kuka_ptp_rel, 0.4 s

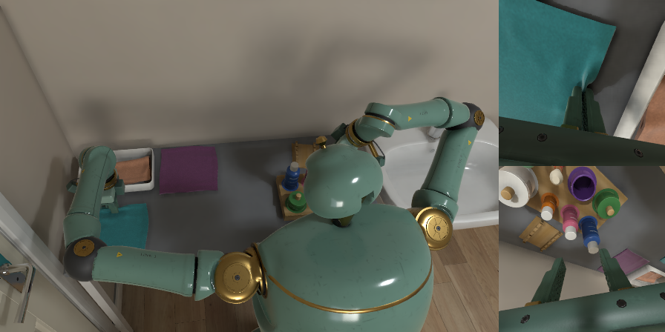R joints 139 43 -74 132 -102 104 -158, 408 -99 221, 32 26 -91, -64 77 0, 48. L joints -46 105 60 87 132 -109 -53, 512 516 15, -9 2 -100, 99 -15 -9, 4. Torso joints 139. Base. Camera -149 337 996, 58 -21 -79, -27 -96 6

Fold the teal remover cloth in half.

L: PTP_REL {A1 4.11, A2 -6.31, A3 1.60, A4 6.52, A5 -2.72, A6 0.28, A7 0.89}
L: GRIP(0.4)
